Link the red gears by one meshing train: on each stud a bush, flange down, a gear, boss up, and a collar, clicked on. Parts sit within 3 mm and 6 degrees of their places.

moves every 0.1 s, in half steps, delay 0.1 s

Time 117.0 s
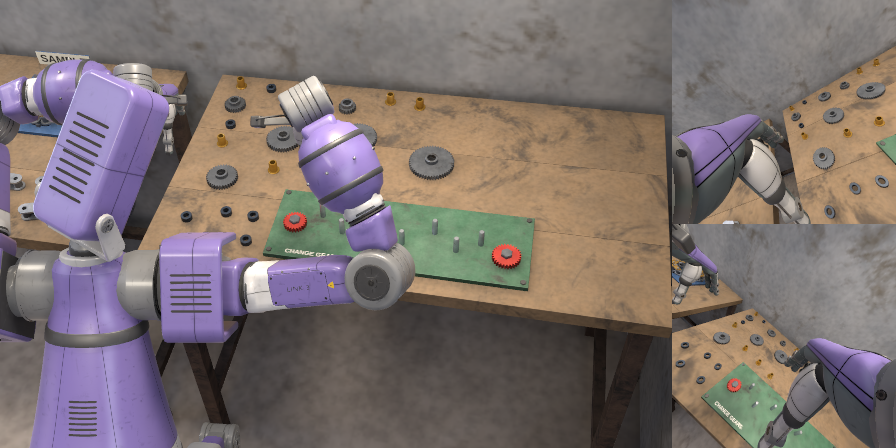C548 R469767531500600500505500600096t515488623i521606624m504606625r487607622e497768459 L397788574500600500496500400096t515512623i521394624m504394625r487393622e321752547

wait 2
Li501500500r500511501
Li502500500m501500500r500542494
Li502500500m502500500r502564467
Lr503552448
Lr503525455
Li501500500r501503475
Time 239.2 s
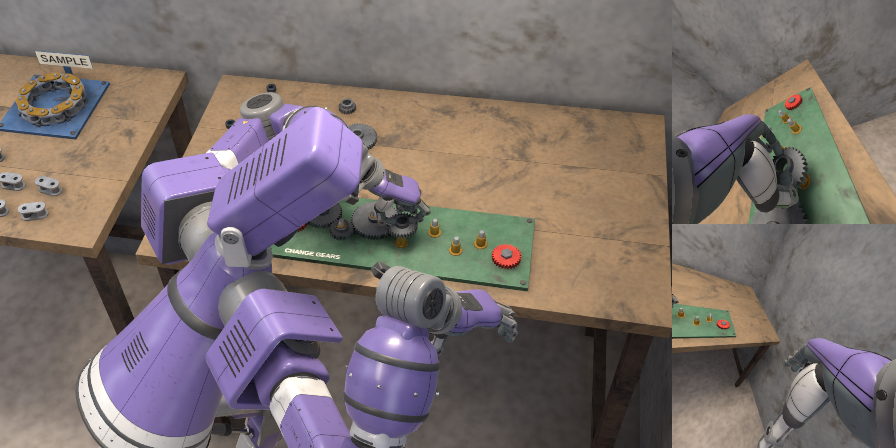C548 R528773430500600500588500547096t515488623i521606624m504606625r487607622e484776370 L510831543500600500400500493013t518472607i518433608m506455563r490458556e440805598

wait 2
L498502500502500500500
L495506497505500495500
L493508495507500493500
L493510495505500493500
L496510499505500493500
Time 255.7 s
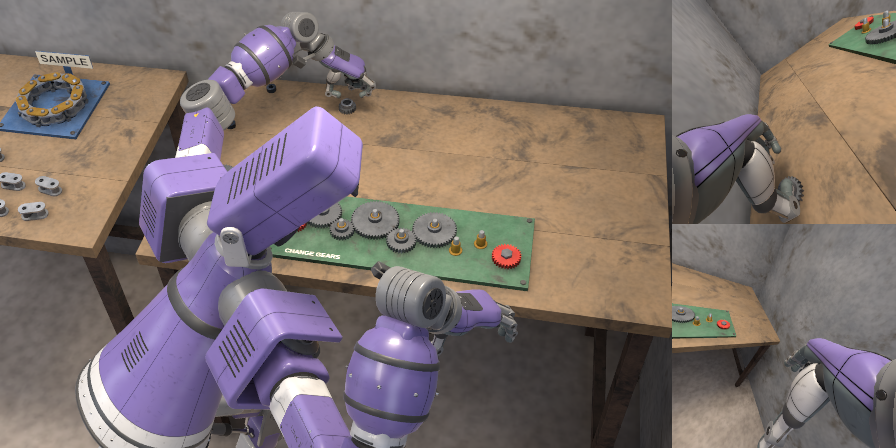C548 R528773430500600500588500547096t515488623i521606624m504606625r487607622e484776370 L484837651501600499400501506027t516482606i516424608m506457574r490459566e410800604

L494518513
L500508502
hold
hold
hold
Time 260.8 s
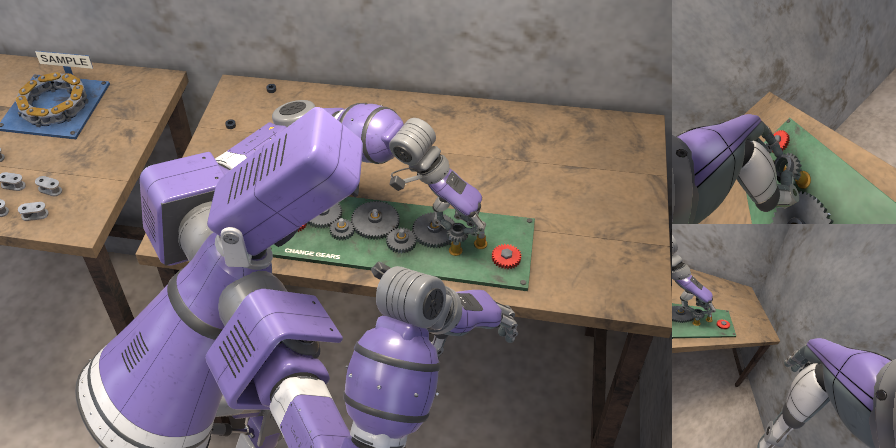C548 R528773430500600500588500547096t515488623i521606624m504606625r487607622e484776370 L537831536500600500410500544013t519472607i517433608m506455563r490457556e458804589

hold
Lt499474483
hold
hold
L498502500500500498500
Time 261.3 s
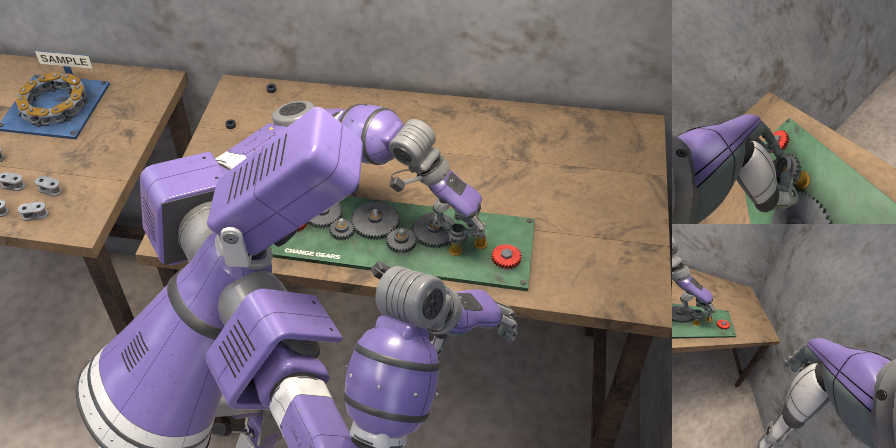C548 R528773430500600500588500547096t515488623i521606624m504606625r487607622e484776370 L537832536500600500410500544013t517472607i517433608m506455563r490457556e458804589

L494506501500500492500
L492508502502500489500
L492508502502500489500
L496510499501500494500
L498512498501500494500
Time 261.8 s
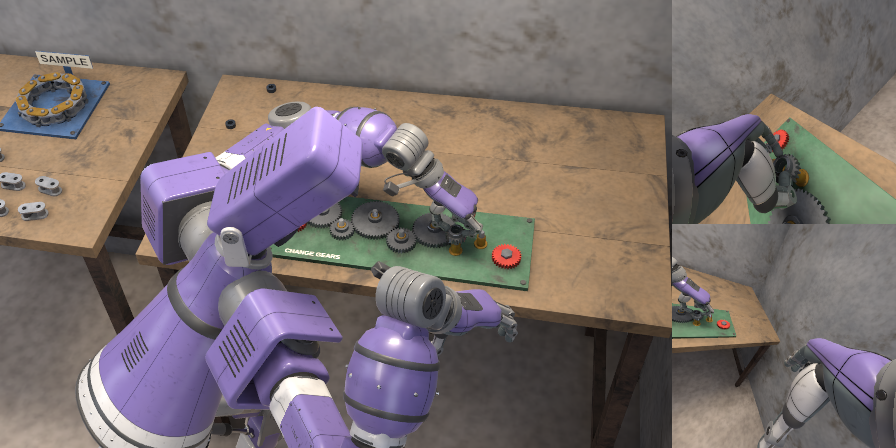C548 R528773430500600500588500547096t515488623i521606624m504606625r487607622e484776370 L536833536506600501410505544013t516472607i517433609m506455563r490457556e455806591

L498512500
L496512501501500494500
L496510499
L500508500
L504504501
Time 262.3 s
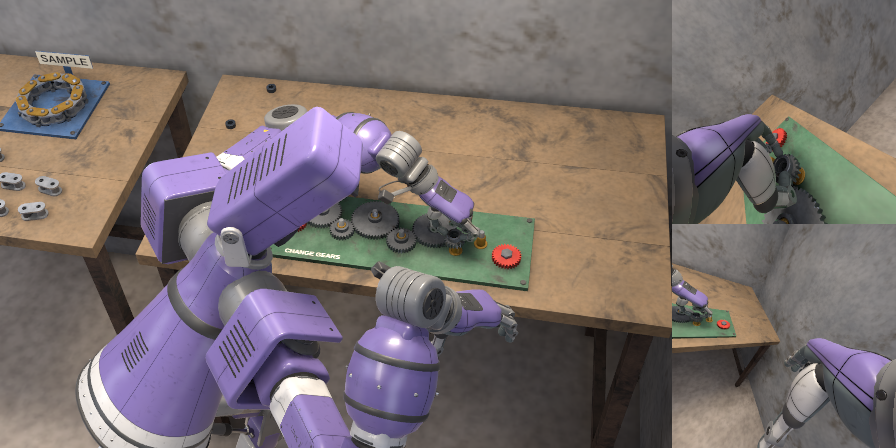C548 R528773430500600500588500547096t515488623i521606624m504606625r487607622e484776370 L536836536511599501411509544013t516472607i517432609m506455563r490457556e452808592

L508502500500500498500
L508502500
L504504499501500504500
L500504500500500510500
L500506500500500510500t502475485i506528480
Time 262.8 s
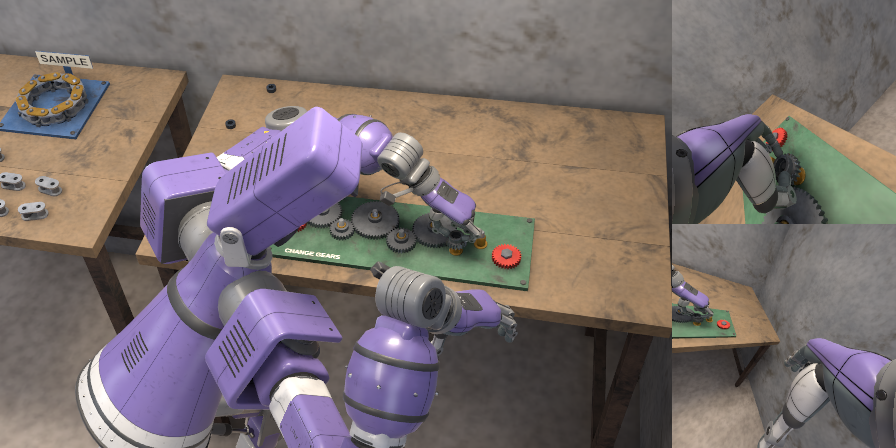C548 R528773430500600500588500547096t515488623i521606624m504606625r487607622e484776370 L537837536511599501411509544013t516472607i517433609m506455563r490457556e453809591

L500510500500500508500
L502512500499500506500
L502512500499500506500
L500512500
L500512500499500504500
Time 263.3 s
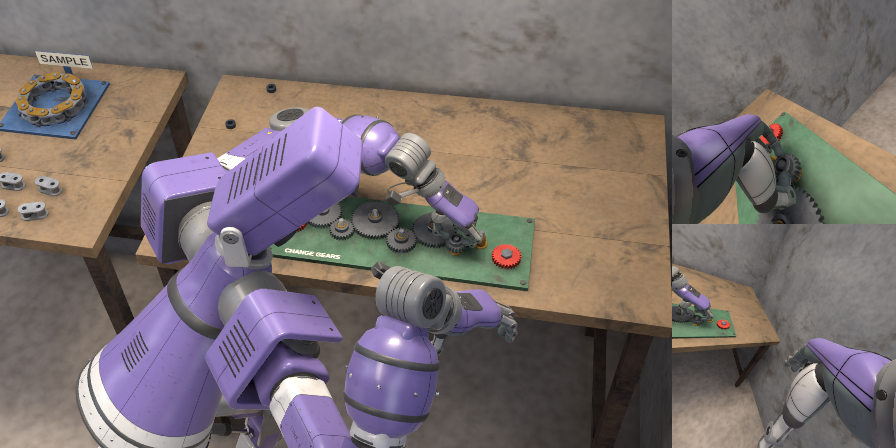C548 R528773430500600500588500547096t515488623i521606624m504606625r487607622e484776370 L537840536503600501410503544013t516472607i518433609m506455563r490457556e455809590

L498510500499500504500
L500510500501500504500
L500508500501500504500
hold
hold
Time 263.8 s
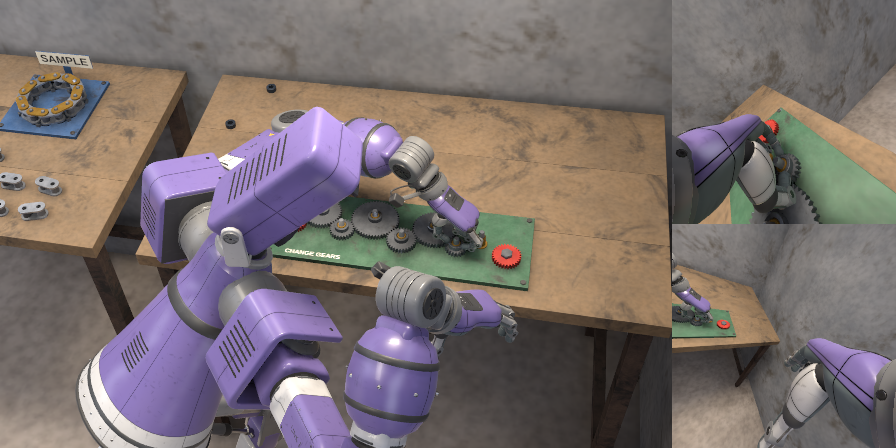C548 R528773430500600500588500547096t515488623i521606624m504606625r487607622e484776370 L537842536500600501410499544013t516472607i518433609m506455563r490457556e456810589

Lt502479489i504524486
L500502500500502500500t501491497i501510496
Lt500501500i501500500
Lt500501500i501499500
Lt499502500i500497500
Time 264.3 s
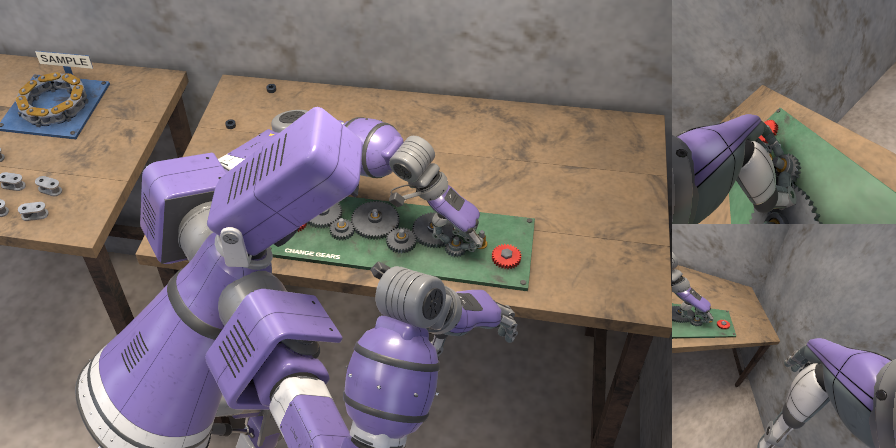C548 R528773430500600500588500547096t515488623i521606624m504606625r487607622e484776370 L537842536499600500411499545013t516472607i518433609m506455563r490457556e456810589

L500498500t499503500i499497500
L500492500500498500500t499506500i499495500m500500501r500500501
L500482500t500508499i499494499m500501505r500501505
L500468500t501506500m500500506r500503506
L498460502t501503500i499498499m500500506r500502507
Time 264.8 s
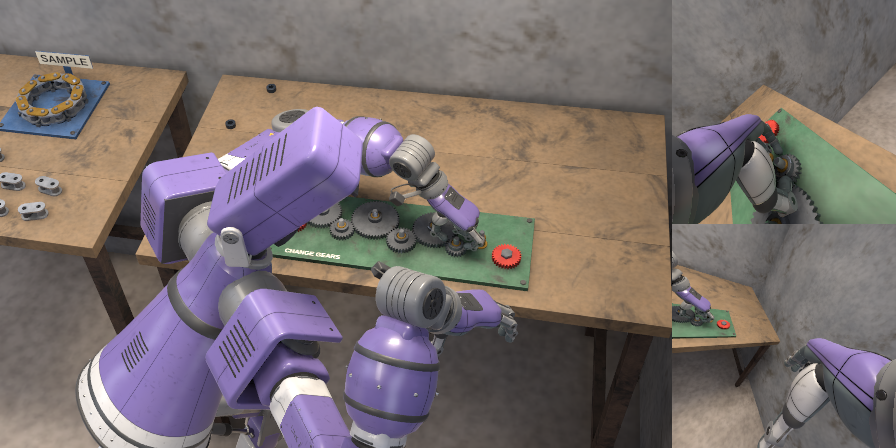C548 R528773430500600500588500547096t515488623i521606624m504606625r487607622e484776370 L537841536499600500410499544023t515479607i517427609m506456565r490458557e456809589

L486458513m500500506r500501505
L473464528500500498500m500501505r500500504
L451476550e446486537
L432488568e418488548
L421496574
